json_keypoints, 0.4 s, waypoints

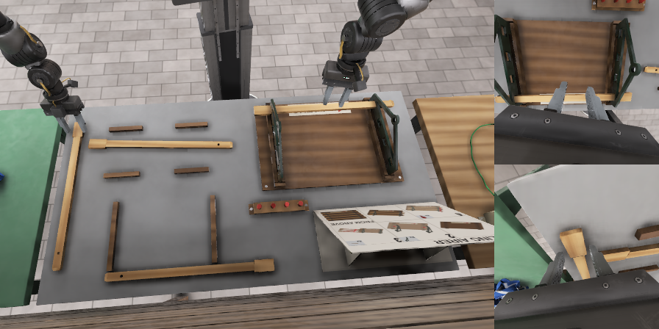R 225 -622 27, 42 -7 -91, 16 99 0, 48. L 432 226 224, 19 -8 -98, -37 -93 0, 36. Base. Camera 828 -149 920, -35 10 -93, 23 97 2
{"right": {"points": [175.0, -613.3, 136.3, 219.4, -655.3, 27.6, 230.4, -587.9, 27.4]}, "left": {"points": [409.1, 235.0, 341.8, 421.5, 199.6, 224.5, 442.4, 251.5, 224.4]}, "base": [0.0, 0.0, 0.000]}

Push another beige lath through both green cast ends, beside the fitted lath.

{"right": {"points": [180.3, -613.5, 126.2, 224.7, -655.6, 17.5, 235.7, -588.3, 17.4]}, "left": {"points": [409.0, 235.5, 341.8, 421.4, 200.0, 224.4, 442.3, 251.9, 224.3]}, "base": [0.1, 0.0, 0.000]}
